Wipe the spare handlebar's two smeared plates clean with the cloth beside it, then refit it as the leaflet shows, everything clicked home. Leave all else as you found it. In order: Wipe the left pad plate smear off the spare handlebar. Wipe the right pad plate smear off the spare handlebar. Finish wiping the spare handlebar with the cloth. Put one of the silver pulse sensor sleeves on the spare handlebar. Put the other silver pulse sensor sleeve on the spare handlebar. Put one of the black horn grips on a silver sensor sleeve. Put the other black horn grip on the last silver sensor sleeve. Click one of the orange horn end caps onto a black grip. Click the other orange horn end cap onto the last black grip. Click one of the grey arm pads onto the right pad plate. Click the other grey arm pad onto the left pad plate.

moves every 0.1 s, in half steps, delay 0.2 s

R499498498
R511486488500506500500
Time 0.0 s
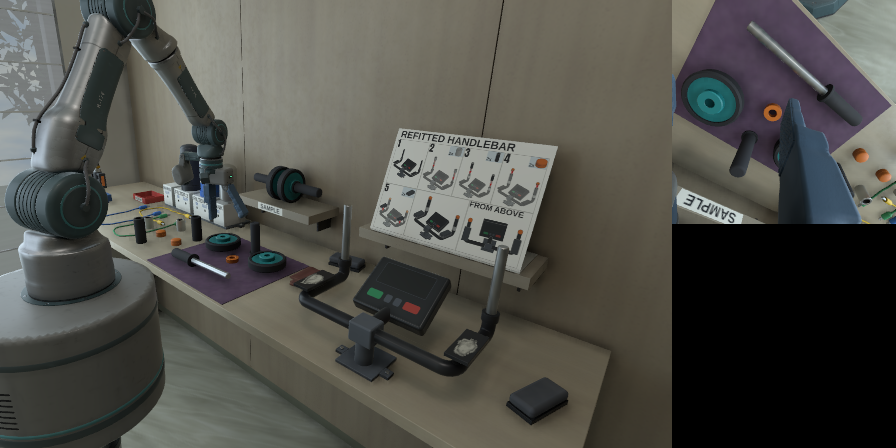C519 R410599541500600501404500528090e387468479

R529470473500516500495
R549450456500526500500
R562438447500534500496
R569434440500538500500
R571434439500540500492
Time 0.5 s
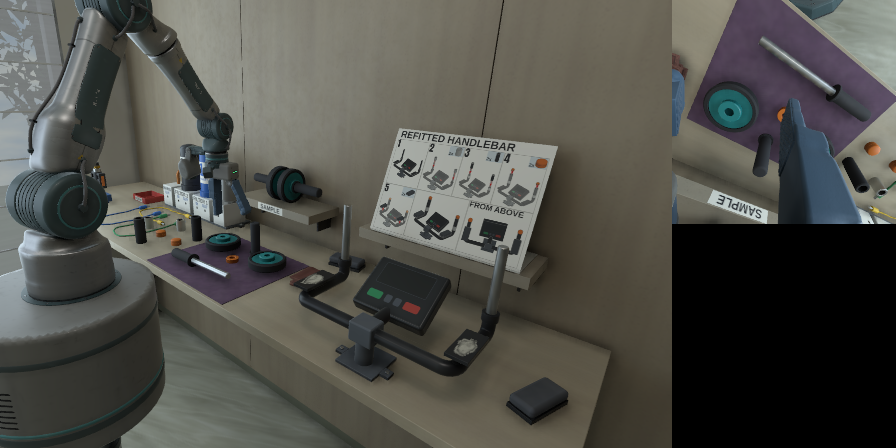C519 R421589533500600501411500546081e388464470

R570436442497544499500
R567438446497548499496
R569442446497542500500
R571442441499532499497
R577442437499524499500
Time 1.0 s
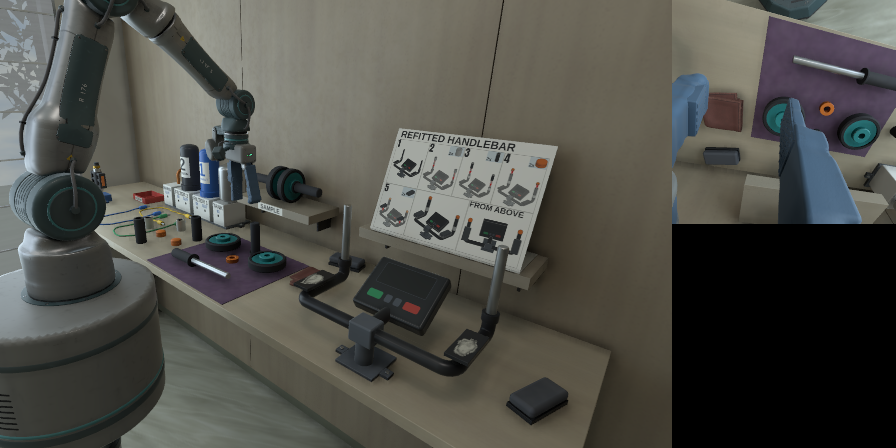C519 R436575520500600501432499573069e388460457

R576442436498518499500
R576442437498516499500
R574442438498516499496
R573442438498516499500
R571444441498514499500
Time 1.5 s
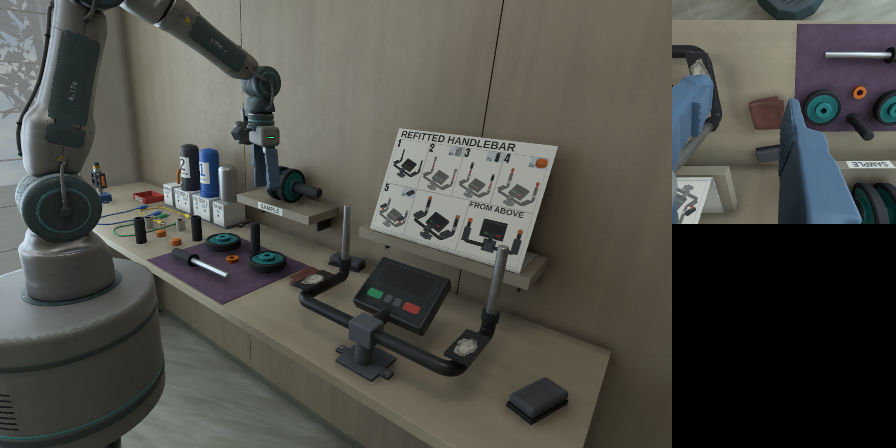C519 R456561505500600501446499584062e390459450

R560452450498512499500
R548464460498508499500
R527478476498504499500
R510488489
hold
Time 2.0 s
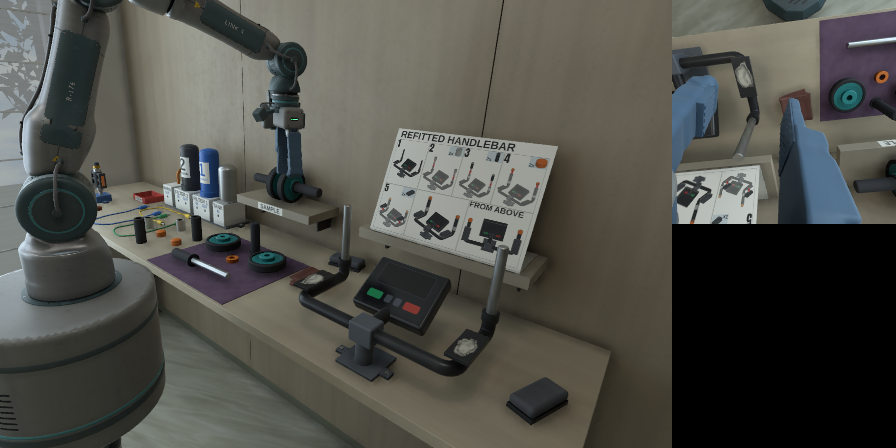C519 R470551494499600500454499589062e393460447

hold
hold
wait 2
R495496497
hold
R495496497
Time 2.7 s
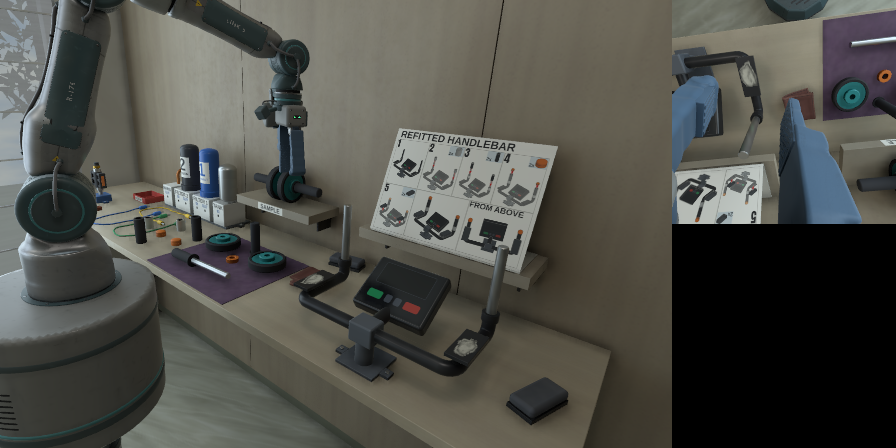C519 R470550493500600500454500589062e393459447

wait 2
E501503
E508520
E518546
E526568
E527571
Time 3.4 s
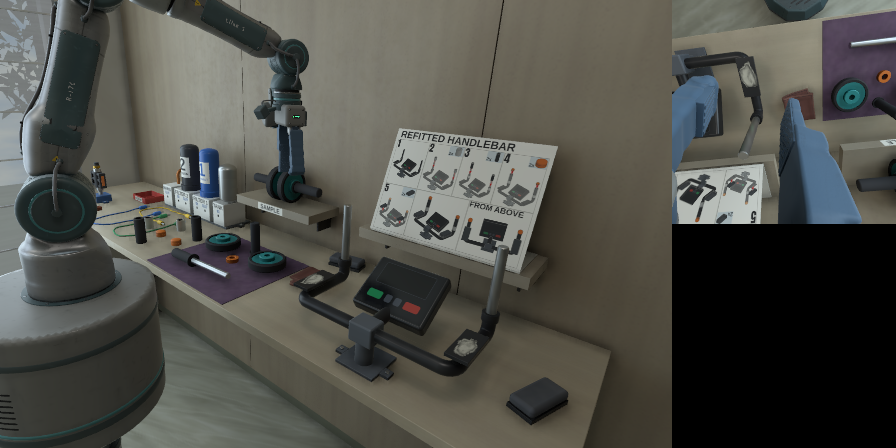C519 R470550493500600500454500589062e393459447

E520552
hold
hold
hold
hold
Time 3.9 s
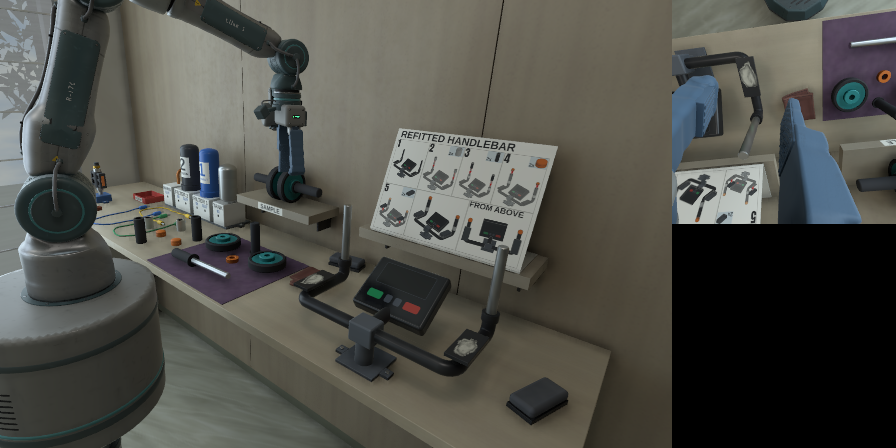C519 R470550493500600500454500589062e393459447

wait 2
B500499500
B502490500
B504475500
B507460500
B508453500
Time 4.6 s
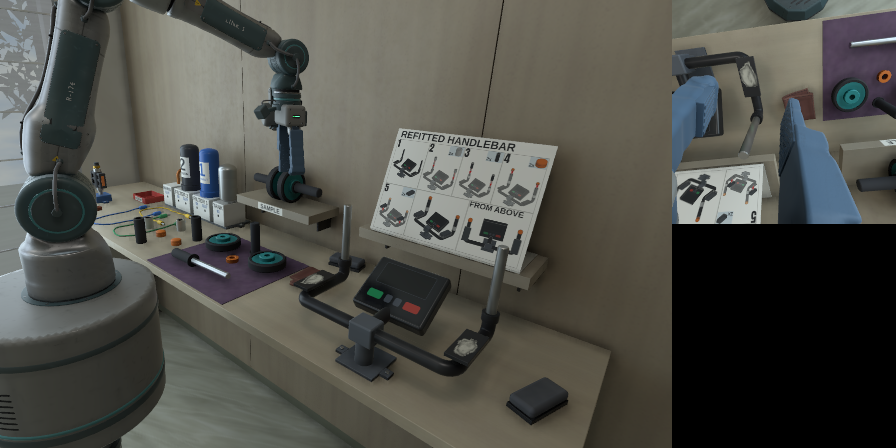C519 R473550493500600500454500589062e397459447

B507456500
B505468500
hold
hold
hold
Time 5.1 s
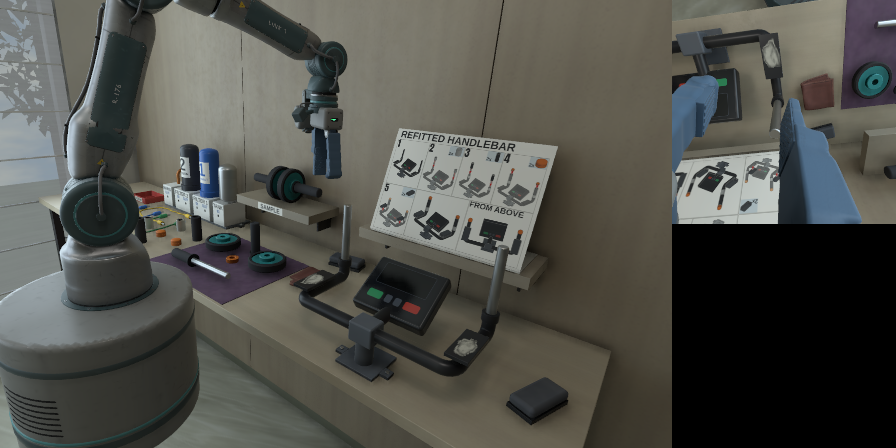C519 R493550490499600500454500589062e414459444

hold
hold
hold
hold
hold
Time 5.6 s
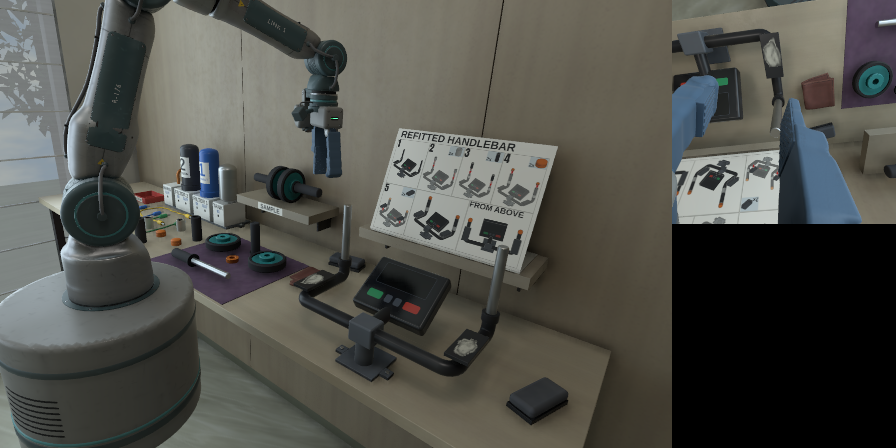C519 R492550491500600500454500589062e415459445

hold
hold
R486524513500498500500
R475554532500494500500
R464580547500490500500
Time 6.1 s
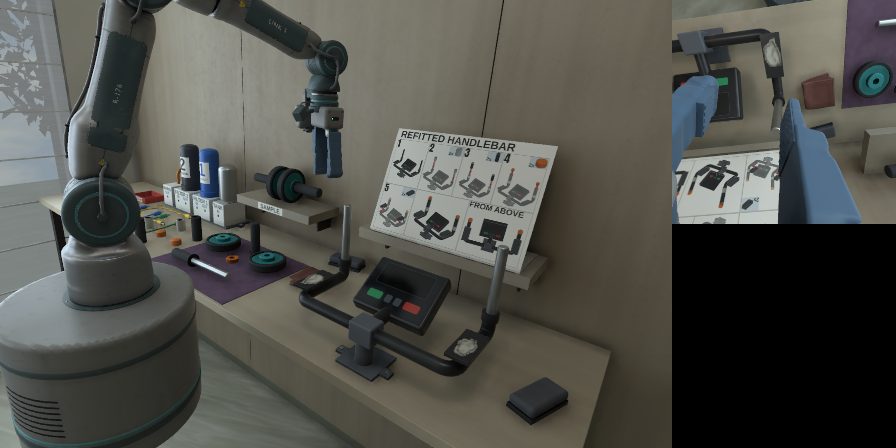C519 R491551491500600500454500589062e415459445

R462588554501484498500
R459592553501474498500
R463590550502466501500
R478586548502460501500
R492582549503460500500
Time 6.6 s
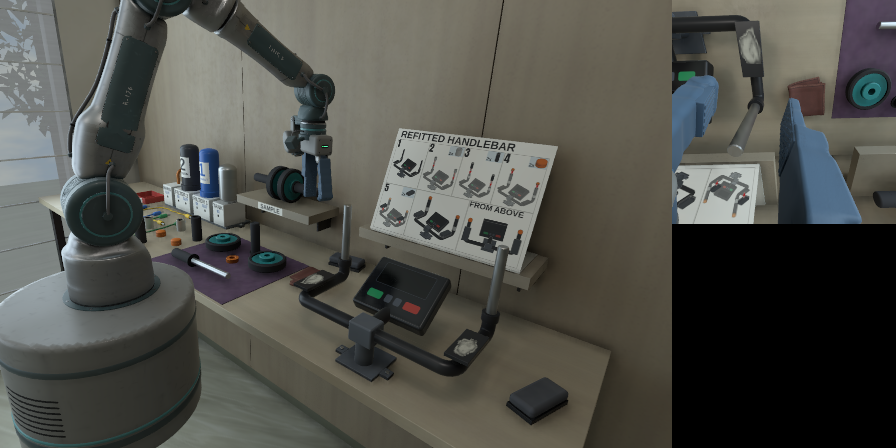C519 R483572503500600499441501581062e420462454

R499586555501470499500
R499590562501484499500
R497596566502494499500
R499596567503498500500
R498594564
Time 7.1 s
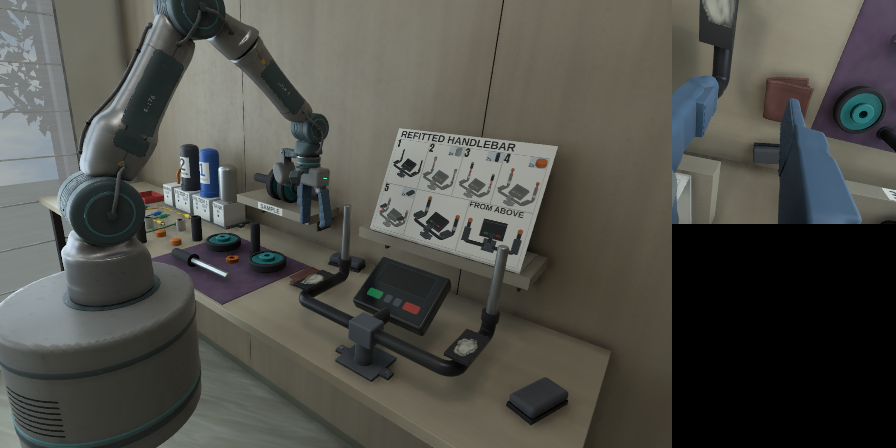C519 R482594518500600499423500564062e431472469

R498588561502500499500
R498572551
R499552537
R500526518
hold
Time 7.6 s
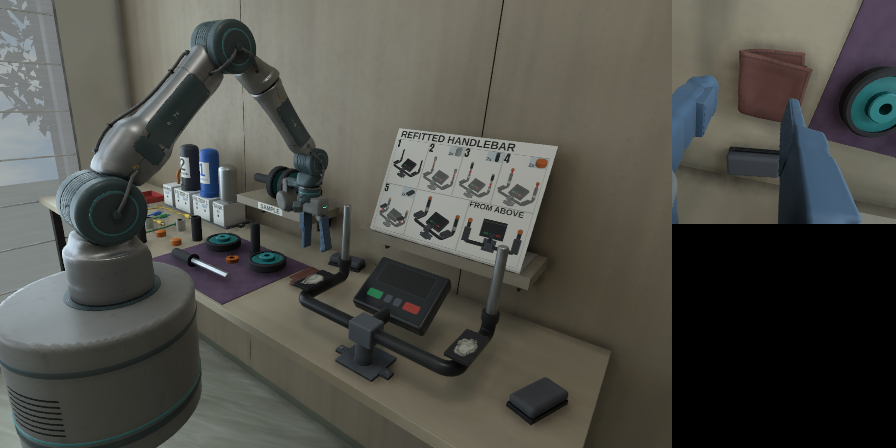C519 R482616533500600499422500563062e439486485

hold
hold
hold
hold
R497520500
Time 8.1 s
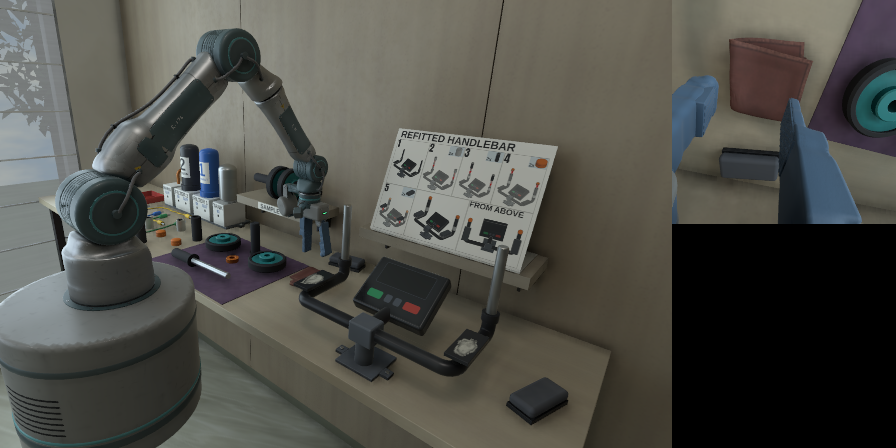C519 R482619535500600500422500563062e439486486

R497544500
R499568498
R499572498
R497566497
R496554498
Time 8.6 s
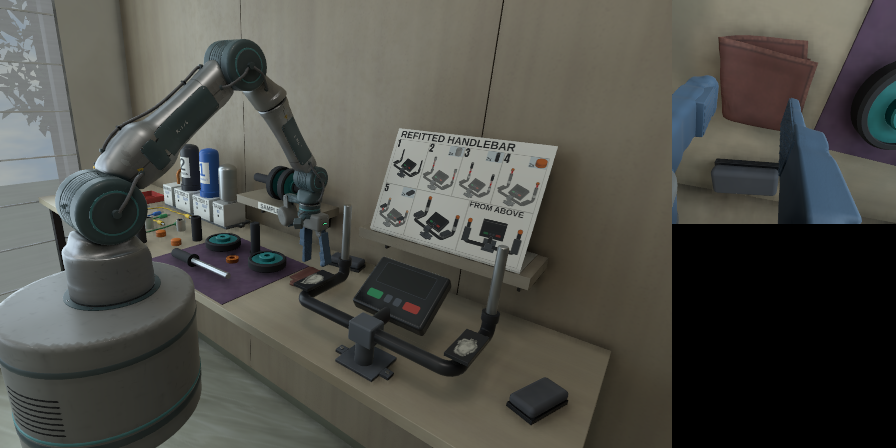C519 R483631535500600500422500563062e444493490

R496540498
R496530498
R497514497
hold
R497502497
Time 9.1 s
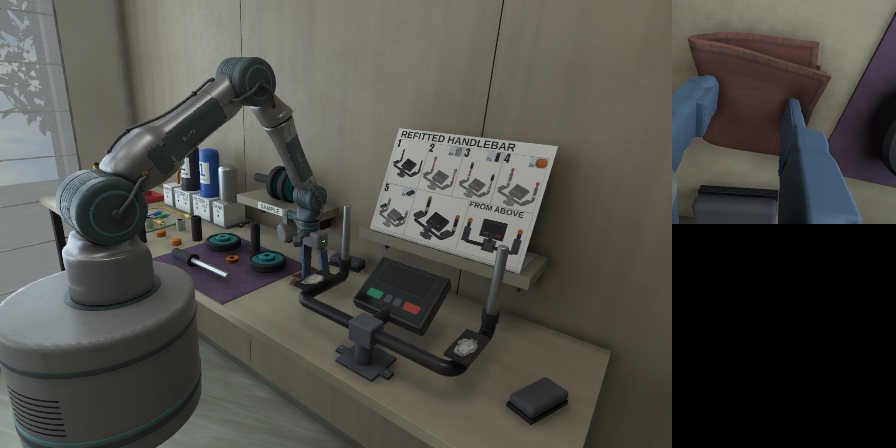C519 R483640535500600500422500563062e446500494

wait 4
R499502496500500500487
R501502494
R502502493500500500475
R504502492
R504502492500500500488
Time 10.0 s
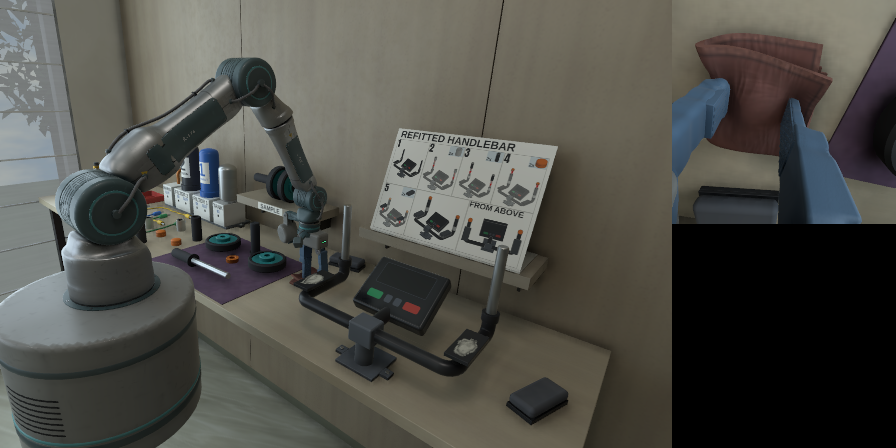C519 R483641534500600500422500563037e447500493

R504502492
R504502492500500500487
R504502492
R504502492499500498483
R504502492
